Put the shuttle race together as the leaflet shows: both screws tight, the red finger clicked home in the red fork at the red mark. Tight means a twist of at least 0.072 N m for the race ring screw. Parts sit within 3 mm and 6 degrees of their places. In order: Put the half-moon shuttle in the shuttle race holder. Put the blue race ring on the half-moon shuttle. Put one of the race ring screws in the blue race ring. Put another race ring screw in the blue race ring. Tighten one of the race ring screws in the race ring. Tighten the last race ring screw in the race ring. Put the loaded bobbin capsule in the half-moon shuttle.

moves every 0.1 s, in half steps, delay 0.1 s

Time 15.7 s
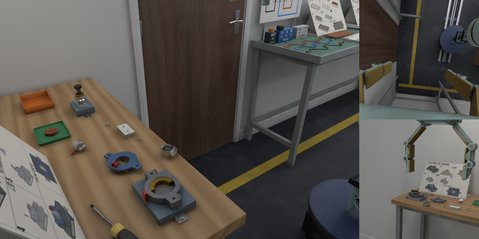C529 R572536571500600500554500416176e650376524

hold
B504500500
B513500500
B527500500
B540501500
B550501500
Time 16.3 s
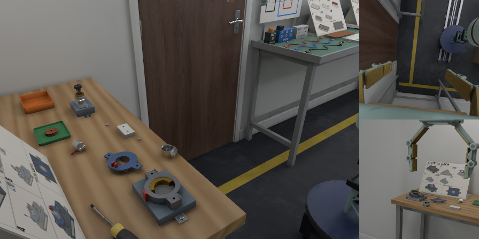C529 R566536567499600500554500416176e646376521

B557501500
B562501500
B562501501
B559501501
B552501500
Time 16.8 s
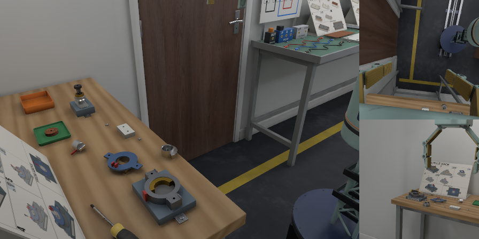C529 R541536550500600500555500416176e622376505

B543500500
B531500500
B518500500
hold
hold
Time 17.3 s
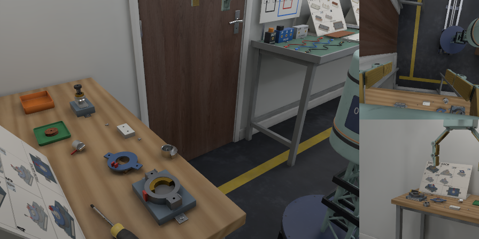C529 R527536540500600501554500416176e605376494

hold
hold
hold
hold
R498506488500494500460
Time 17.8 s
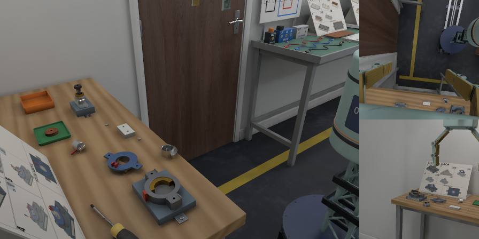C529 R527536541500600500555500416176e605376494

R493514474500488500460
R486526449500478500460
R481536429500468500460
R478546411500460500460
R476550401500454500460
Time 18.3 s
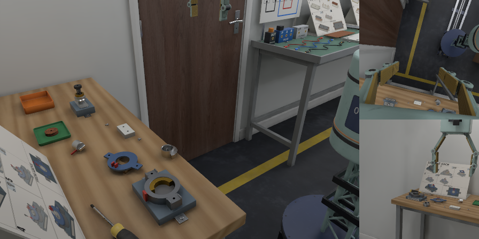C529 R524542529500600500569500428136e602377491

R476552395498452500460
R474552395498452502460
R474552395496452502460
R474552395496452502463
R474552395496452502500
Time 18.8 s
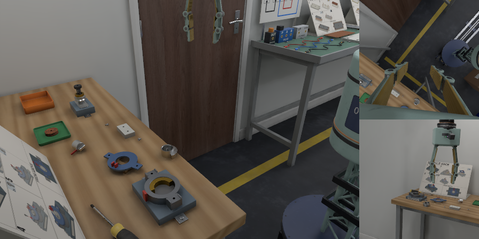C529 R518555502501600502593500463075e591380481

R474552395496452502500
R474552395496454502500
R474554395496454500500
R474554395496452500500
R474552397496452502500
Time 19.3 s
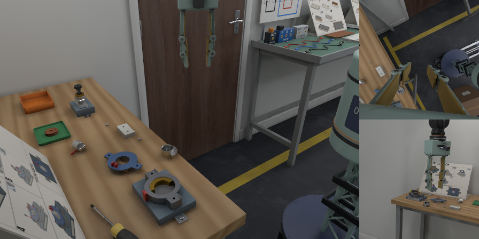C529 R511569475501600502600499505060e578386468

R474552397496452502500
R474552395494452502500
R472552395494452502500
R474552395496452502500
R474554395496452502500
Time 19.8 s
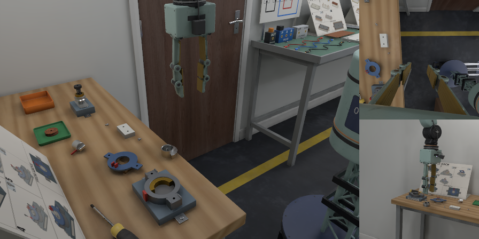C529 R504583449501600502588499547060e565395453

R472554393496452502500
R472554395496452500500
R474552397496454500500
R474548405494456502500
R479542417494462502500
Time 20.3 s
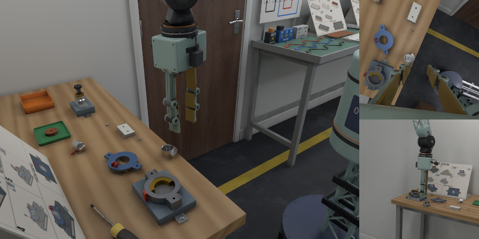C529 R498596422502600502561497579060e553408434

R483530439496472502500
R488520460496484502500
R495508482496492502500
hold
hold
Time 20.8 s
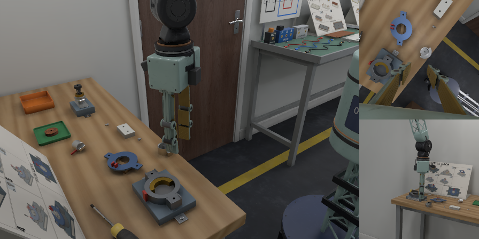C529 R495602410501600501545498589060e549415424

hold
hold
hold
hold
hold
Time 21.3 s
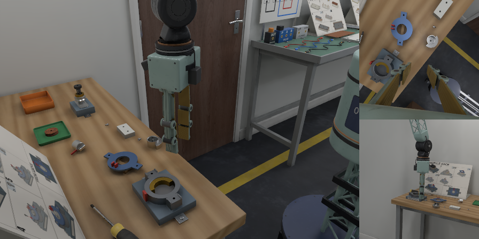C529 R495602410500600500546500589060e549414425

R496498506500496500500
R493498514500492500500
R485496533500482500500
R478496547500472500500
R470496559498464500500
R468500561500464500500
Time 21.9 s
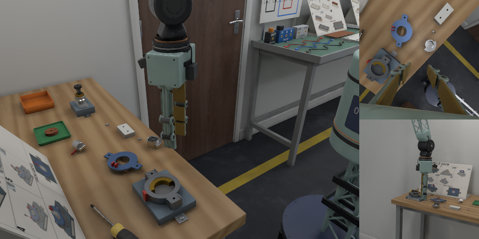C529 R492601416500600500534500594060e548414429

R476500549500470500500
R485500531500480502500
R493500516
R498500506502498502500
R500500500
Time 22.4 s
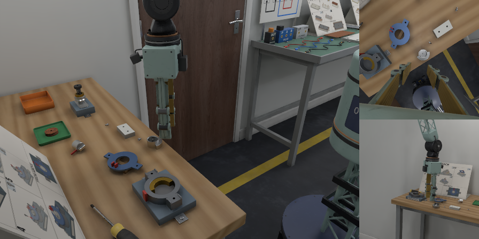C529 R487601427500600499513501599060e546415437

R500500498502500500500
hold
hold
hold
hold
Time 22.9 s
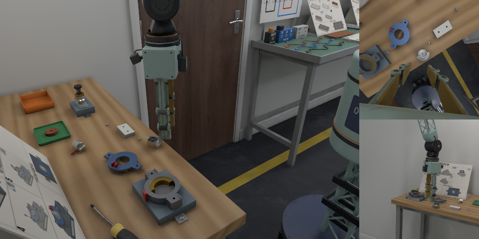C529 R487601427500600500512500599060e546415437

R494504502
R486508505
R474516509
R464522511
R459528514
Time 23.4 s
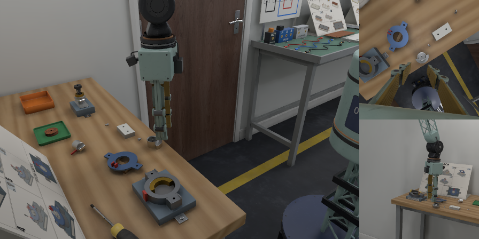C529 R483603428500600500512500599060e544417437

R456530512
R468530509
R478526507
R490518504
R498512502
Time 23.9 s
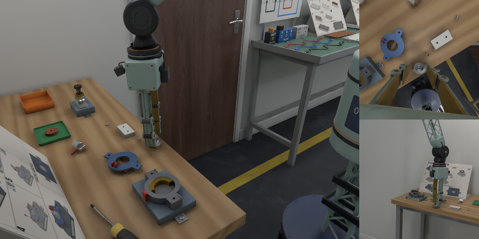C529 R475611430501600500513500599060e537426439

hold
hold
hold
hold
R498500500500500500468
hold
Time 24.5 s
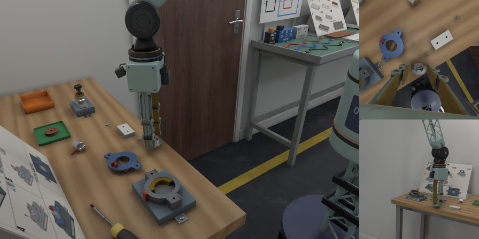C529 R475612431500600500512500599060e536427439

R500500500
hold
hold
R500500500
hold
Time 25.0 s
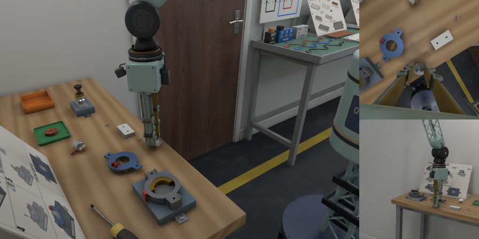C529 R475612431500600500512500599035e536427439

hold
R500492500500500500490
R500482500
R500466500
R500454498
R502448490500506500500
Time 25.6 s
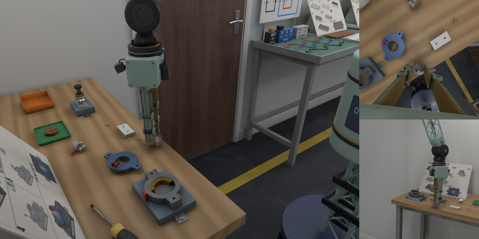C529 R475607430500600500512500599035e538424439

R503448480500514500500
R508460458500530498500
R511476437500544498500
R513490417500556498500
R516496405500564500500
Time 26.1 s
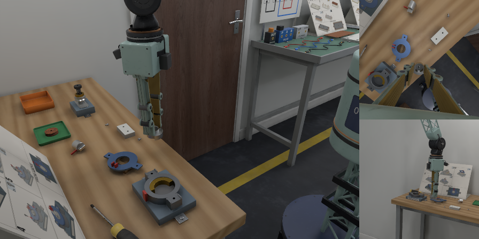C529 R477597420500600500537500593035e544417435

R518498401500568500500
R520500401500568500500
R520500401498568500500
R520500401498570500500
R518498401496568500500
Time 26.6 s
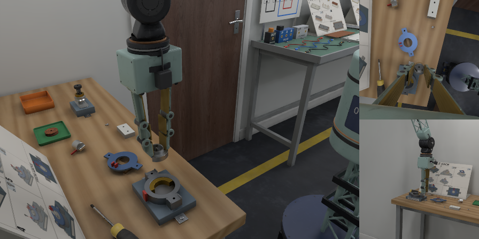C529 R481597395500600501583500555035e548418418

R516500407496564500500
R513506423498554500500
R512512441498542498500
R507512466496524498500
R503510484496512500500
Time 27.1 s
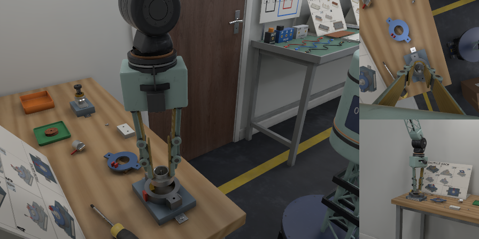C529 R485599375500600501600500510035e551421405

R500504496
R500502500
hold
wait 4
R500500500
R500502500
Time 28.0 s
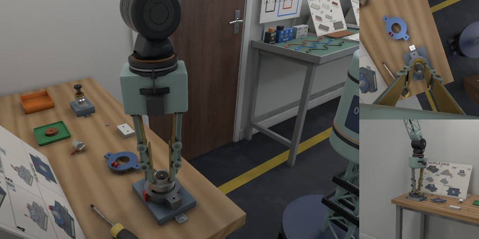C529 R485600374500600500600500507035e550422404

R500506500
R498508500
R498508500
R500508500
R500510500
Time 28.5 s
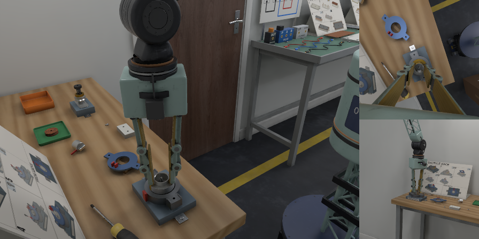C529 R485602374500600500600500507035e550423403

R500510500
R500510500
R500510500
R500510500
R500510500
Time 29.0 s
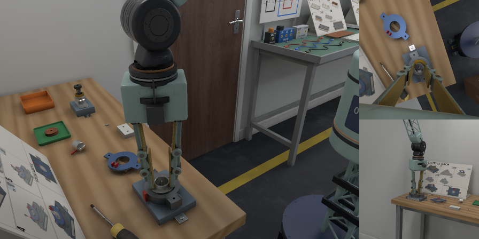C529 R485605374500600500600500507035e548425403

R500506500
hold
hold
R502502500500498500510
hold
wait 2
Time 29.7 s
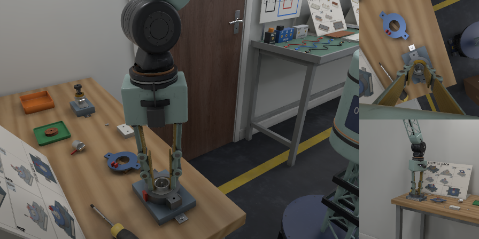C529 R485606374500600500600500508041e548425402

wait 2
R498496500
R496488502500502500500
R488478506500506500500
R477474515500512500489
R455478528500522500500
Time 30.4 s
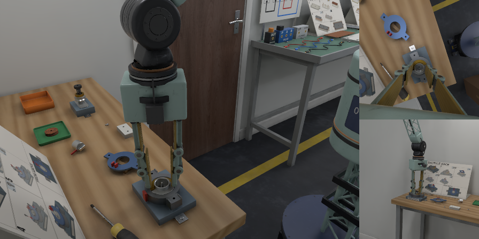C529 R484603375500600500600500506045e548424403

R438484541500530500500
R420494551500538500500
R410500558500542500500
R406504560500544500500
R410504556500544502500
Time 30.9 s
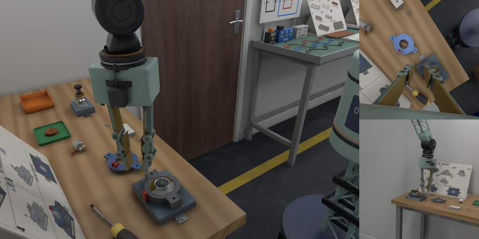C529 R468600385501600500598499478034e542428412

R424508547500536502500
R441510536500526504500
R465510523500516504500
R482508511502508504500
hold
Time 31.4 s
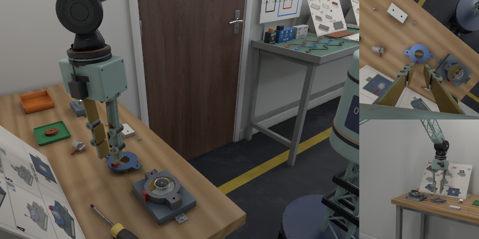C529 R450602396502600499587498451034e533438420

hold
R502498500500500502500
hold
hold
hold
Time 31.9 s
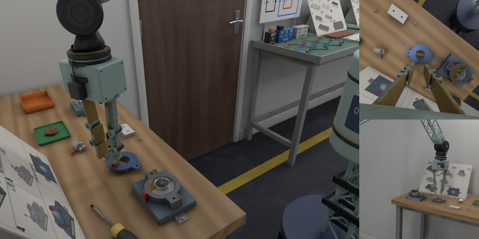C529 R450602396500600500587499450034e533438420

R500506504
R502514506
R504524508
R506528510
R504528510
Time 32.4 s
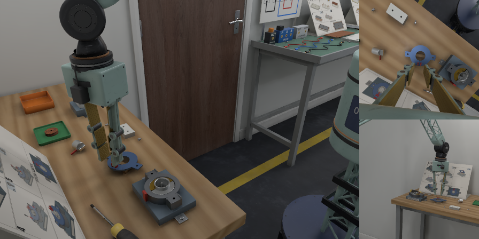C529 R450606398500600500587499450034e532439420

R502526506
R502520502
R502512500
R500504500
R500502500
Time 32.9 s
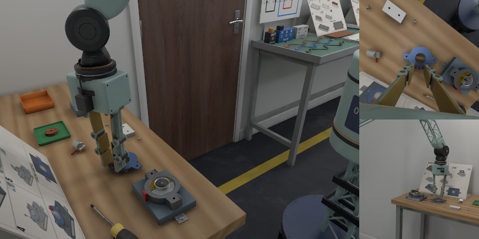C529 R451611399500600500587499450034e530442420

hold
hold
R500500500500500500474
hold
hold
hold
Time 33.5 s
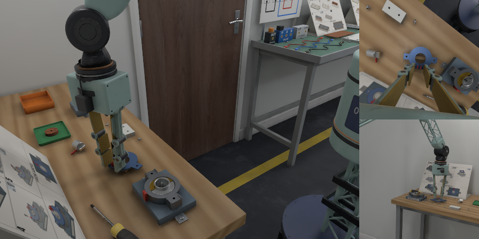C529 R451611399500600500587500450027e530442420

hold
hold
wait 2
R500492500
R500484500
R500466500
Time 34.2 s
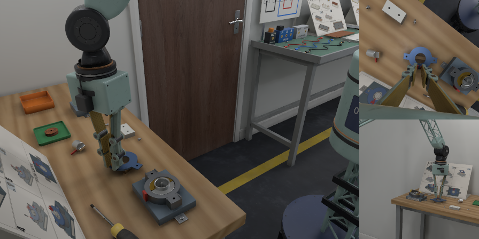C529 R451610399500600500587500450015e530442420

R502454498500502500500
R508446492502504500500
R515448481502508500500
R532462463502516498500
R550474446500524498500
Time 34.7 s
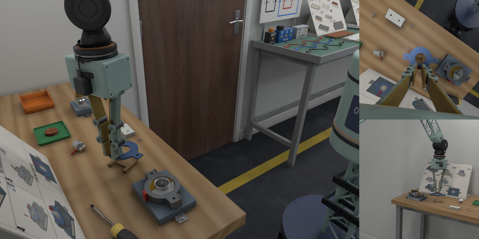C529 R453599396499600500584501446015e535434420

R565490427500530498500
R573496417500534500500
R575500417502536498500
R571504423500534496500
R555508438500526496500
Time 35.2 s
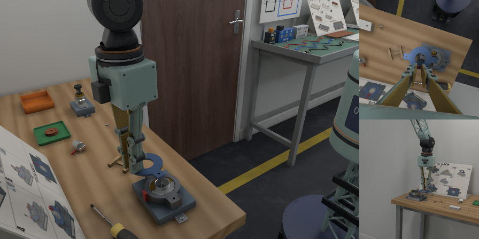C529 R471597377499600501565501424015e545426409

R540514456498518496500
R523516477498510498500
R508512492498504498500
R500504500
hold
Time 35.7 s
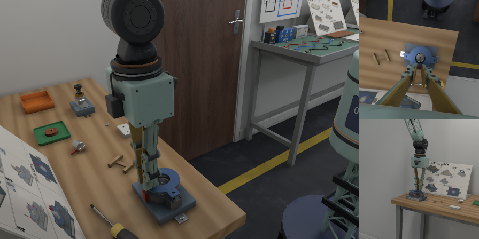C529 R478600369500600500556500417015e548426401

hold
hold
R500500500
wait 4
R500500500
R500504500502500500500
R500508498
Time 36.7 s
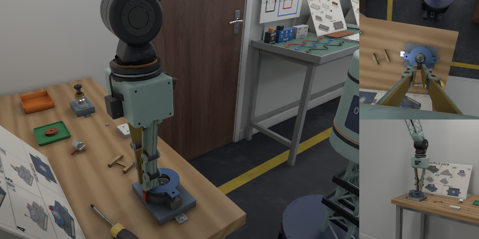C529 R478601369500600500556500417015e547426402

R500508498
R500508500
R500508500
R500510500
R502508500
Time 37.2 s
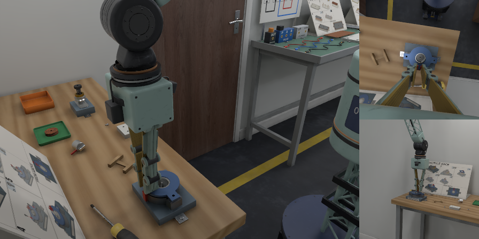C529 R478603369500600500556501417015e547428401

hold
hold
R502506502
R502506502500500502500
R502504502
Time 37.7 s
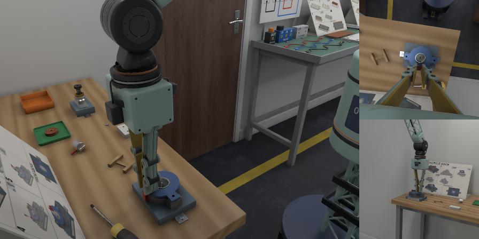C529 R478603369500600500556501417015e546428400

R502504502500500502500
hold
hold
hold
hold
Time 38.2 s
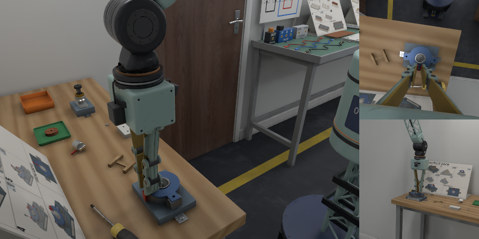C529 R478604369498600500556501417015e547428401

hold
R502500500498500502500
hold
R502500500498500504500
R500498500498500504500
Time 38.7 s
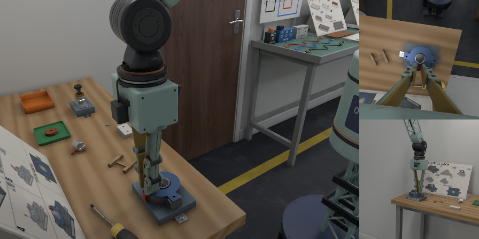C529 R478604369496600499556501417015e547427401

hold
R500500502496500504500
hold
hold
hold
